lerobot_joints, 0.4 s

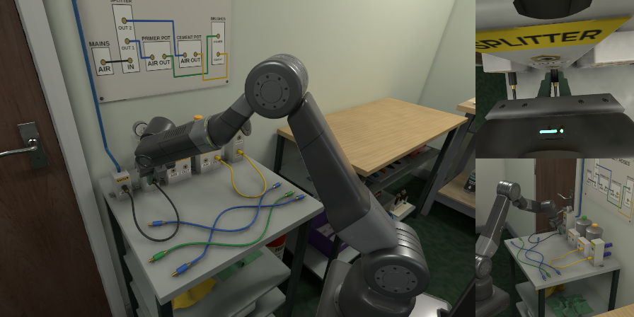R joints -8 47 68 -21 43 46, 752 -22 896, 41 -19 -89, -42 -91 0, 13. Torso joints 367. Camera 177 518 1398, 39 -78 -48, -88 -46 4
{"j1.pos": -7.8, "j2.pos": 47.1, "j3.pos": 68.5, "j4.pos": -21.1, "j5.pos": 43.1, "j6.pos": 45.7, "grip.pos": 12, "t1.pos": 367.2}

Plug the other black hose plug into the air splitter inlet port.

{"j1.pos": -7.8, "j2.pos": 46.8, "j3.pos": 69.1, "j4.pos": -21.2, "j5.pos": 42.9, "j6.pos": 45.9, "grip.pos": 21, "t1.pos": 367.3}
